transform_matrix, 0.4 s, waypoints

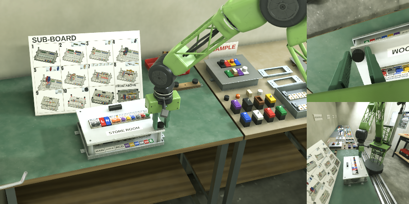R 786 107 77, 0 0 -100, 64 77 0, 31. Base. Camera 176 1213 1165, 40 -68 -61, -84 -54 5
matrix: -0.769 0.639 0.002 0.786 0.639 0.769 -0.001 0.107 -0.002 0.000 -1.000 0.077; gripper: 0.031
base: 0.000 0.000 0.000

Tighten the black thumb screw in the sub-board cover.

matrix: -0.998 0.069 0.002 0.786 0.069 0.998 0.000 0.107 -0.002 0.000 -1.000 0.077
